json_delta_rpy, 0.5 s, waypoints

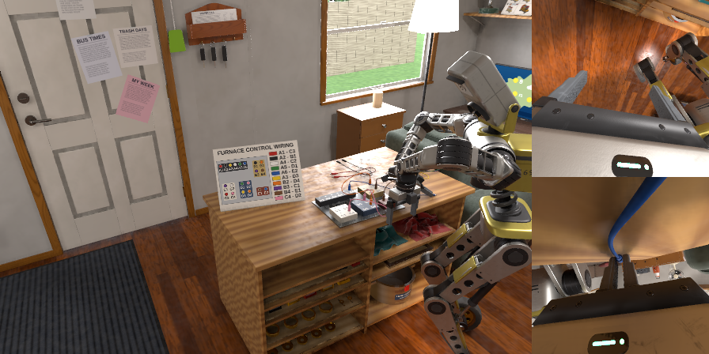R 178 -300 16, -81 -16 -57, 19 -98 0, 11. L 331 190 170, 0 0 -100, -72 -70 0, 110. Base. Camera 426 1515 990, 28 -85 -45, -96 -28 -5

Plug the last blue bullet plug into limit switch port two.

{"right": {"position": {"x": 1.4, "y": 0.5, "z": 35.6}, "rotation": {"roll": 1.3, "pitch": -7.2, "yaw": -4.7}, "grip": 0.00}, "left": {"position": {"x": 0.6, "y": -1.0, "z": -0.1}, "rotation": {"roll": -0.1, "pitch": 0.1, "yaw": 0.3}}}
